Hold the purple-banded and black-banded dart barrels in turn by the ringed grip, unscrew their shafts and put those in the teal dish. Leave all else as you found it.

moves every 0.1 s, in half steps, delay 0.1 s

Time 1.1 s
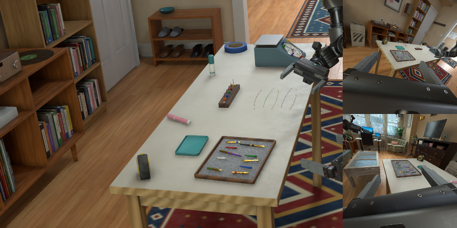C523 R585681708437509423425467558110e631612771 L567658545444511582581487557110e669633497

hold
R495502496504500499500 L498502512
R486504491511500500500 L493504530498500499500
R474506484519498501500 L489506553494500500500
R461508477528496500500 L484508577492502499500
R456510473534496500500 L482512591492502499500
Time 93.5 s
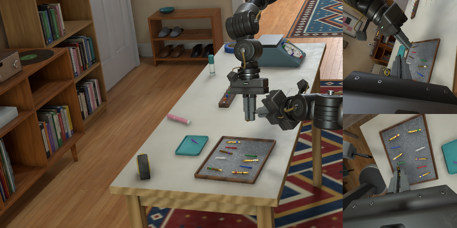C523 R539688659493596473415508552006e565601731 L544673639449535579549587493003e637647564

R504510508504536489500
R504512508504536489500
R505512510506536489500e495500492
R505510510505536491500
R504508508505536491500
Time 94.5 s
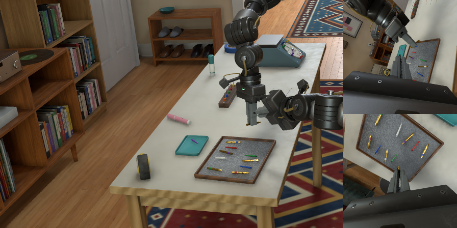C523 R541694664497599485469513594006e564604727 L544673639449535579549587493003e637648563

R505510508507536494500
R504510508507538494500
R504510508507536494500
R505510510507536494500
R505510510506538496500
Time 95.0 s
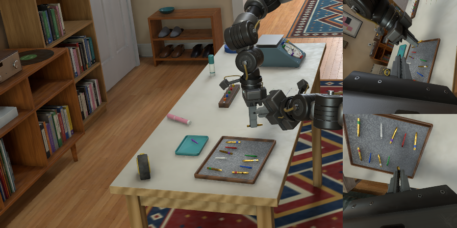C523 R542698667499600493507507599006e564606724 L544673639449535579549587493003e637648563

R505512510508536496500
R504514508508536496500
R504518508505536498500
R504540508505532498500
R504564508505526498500
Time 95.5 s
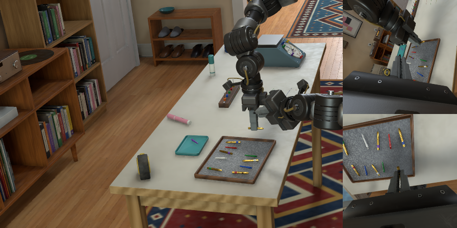C523 R543703669500600498536502593006e564610722 L544673639449535579549587493003e637648563

R503566503504516499500
R500554500
R500536500499500502500
R500524500
R502512501
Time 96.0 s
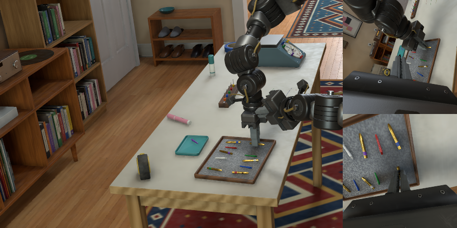C523 R543716669500600500543500590006e565617718 L544673639449535579549587493003e637648563

hold
hold
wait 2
R500500500500500500513
hold
hold
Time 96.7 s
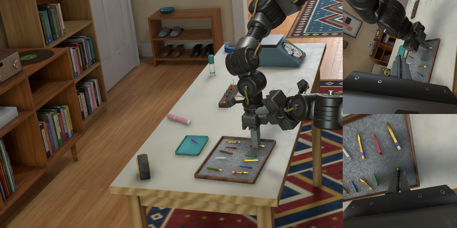C523 R544717669500600500543500590019e565618718 L544673639449535579549587493003e637648563

hold
R501496498
R501480498
R499458497e492474510
R496438492493508502500e492464521
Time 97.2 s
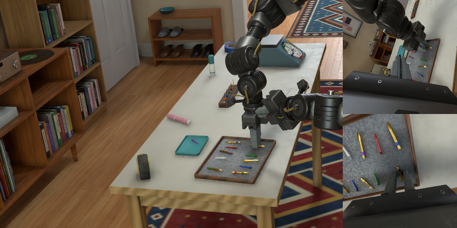C523 R543714669500600500543500590019e565615719 L544673639449535579549587493003e637647563

R495426483487516502500
R492432476482524502500
R490446469478528503500
R489456466477530500500
R489458466475530499500
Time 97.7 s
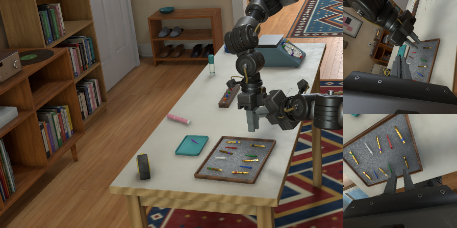C523 R541696662496599483561516578019e566608727 L544673639449535579549587493003e637648564

R486456467475530499500
R488456468475528497500
R489454466474528497500
R490454464474528497500
R496454458476526496500
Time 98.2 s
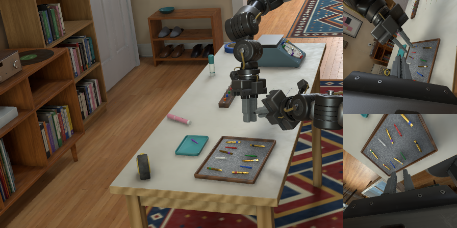C523 R538684653491592462580529553019e569606734 L544673639449535579549587493003e637648564

R503454452479522494500
R513462454485512494500
R519474460492504497500
R518486468
R513490477
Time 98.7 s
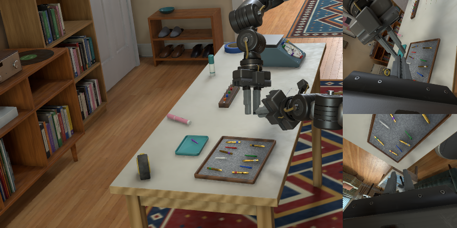C523 R541676642489588453586532541019e568606732 L544673639449535579549587493003e637648563

R509494488
R503498497
hold
R500500500500500500481
hold
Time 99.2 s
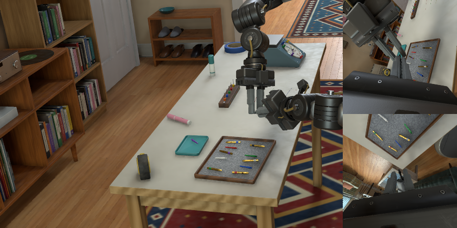C523 R542675641490588453586532541019e567606731 L544673639449535579549587493003e637648563

hold
R503500499
L502500501
hold
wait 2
L500500500500500500511
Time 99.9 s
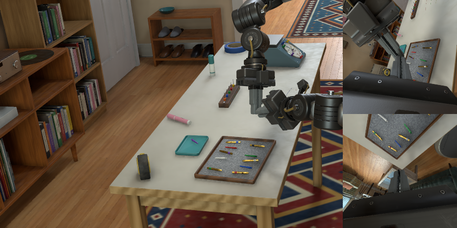C523 R542675641490588453585532541005e567606731 L544673639449535579549587493003e637648563

hold
hold
R500500500
R495504509 L505496493
R485510522502500501500 L514490480e511508476
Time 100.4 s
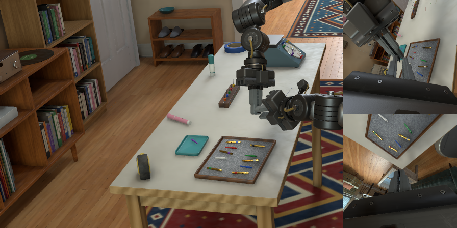C523 R541676642490588454585532541005e567606732 L544672638450535579549587493014e638648563

R467520539505498504500 L525484462500500500540
R445530552512494509500 L534478448500500500540
R427538559519490513500 L533476446500500500540
R419542560525486518500 L527480455500500500534
R415542558527484519500e481494472 L517488472
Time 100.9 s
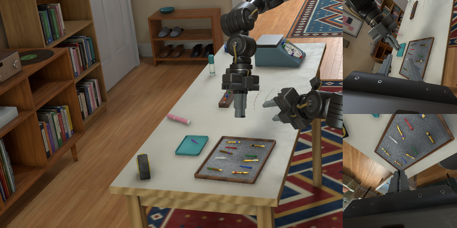C523 R526684655485592464579533551005e567606731 L552667626449536578549587493055e645652553

R413542562530484517500 L507496488
R412540561530484517500
R412542561531484515500
R412542559531484514500
R413542558531484514500 L500498500
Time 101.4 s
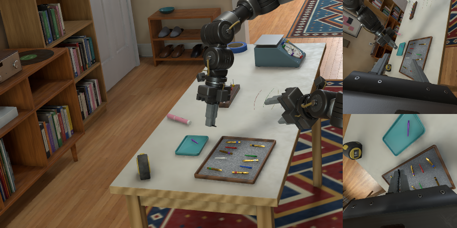C523 R503696671476596486565527571005e561606720 L553667625449536579549587493060e646652551

R421550552529486513500
R433562544526488512500
R455566530519490507500
R477558515
R492544504
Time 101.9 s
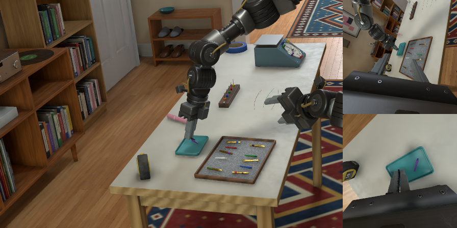C523 R488712681470595501556517581005e558614701 L552667625449535579549587493060e646652552

R500530500501500503500
R503518499
R501508498
hold
hold
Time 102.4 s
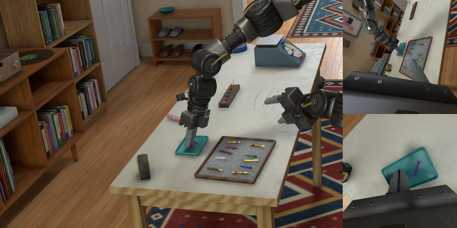C523 R488716681469595501556517581005e559617697 L553667625449535579549587493060e646652551

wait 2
R500498500500500500510
hold
R500500500
hold
R503498499
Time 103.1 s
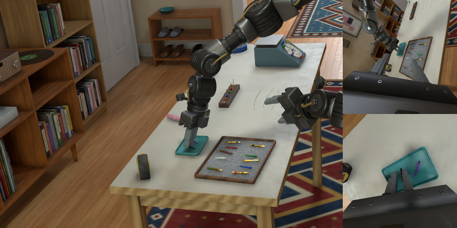C523 R488716681469595501556517581015e559617697 L553667625449535579549587493060e646652551

R503484499
R504466501
R510446502
R522432499
R536422500
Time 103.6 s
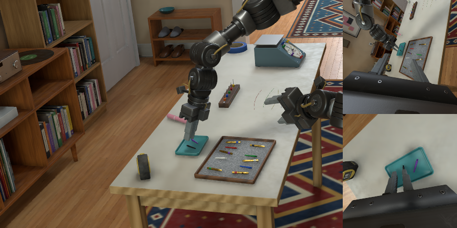C523 R491703681469595501556517581015e559610708 L553667625449535579549587493060e646652551

R549422501498500499540
R557432502499500497540
R555442501501500498540e511464551
R545456499501500498533
R534470500
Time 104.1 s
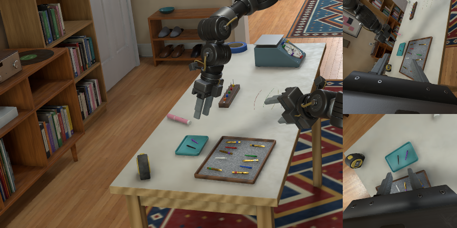C523 R503688681469595501556517581056e562601724 L553667625449535579549587493060e646652551

R517486500
R504496499
hold
R500500500
hold
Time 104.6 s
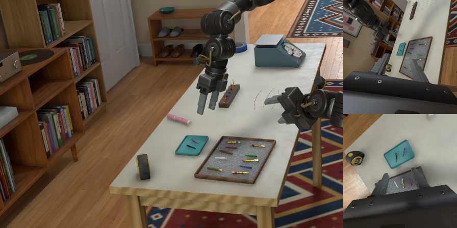C523 R505686681470595501556517581060e562600726 L553667625449535579549587493060e646652551

hold
hold
hold
hold
hold
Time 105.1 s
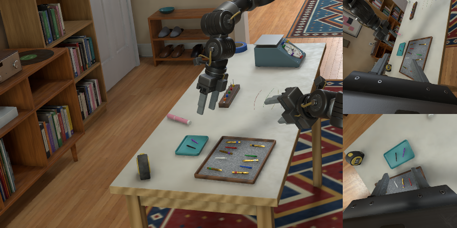C523 R505686681470595501556517581060e562600726 L553667625449535579549587493060e646652551

hold
